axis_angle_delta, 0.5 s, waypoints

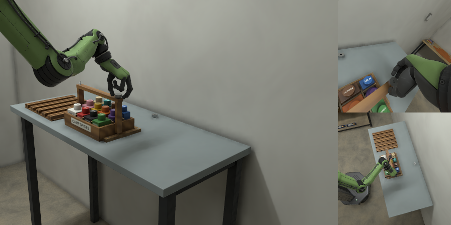R 462 -446 180, 9 8 -99, -5 -100 -8, 34, tips 13 22 124, 24 71 125, 6 70 125, -10 40 64. Base. Camera -808 -908 557, 93 19 -32, 21 -98 4

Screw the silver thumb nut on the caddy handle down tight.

position: 0.1 0.1 0.1; rotation: -0.21 0.13 0.97 15.0; gripper: 3.2; thumb: 0.1 0.2 0.0; index: 0.0 0.0 0.0; middle: 0.0 0.0 0.0; ring: 0.0 0.0 0.1
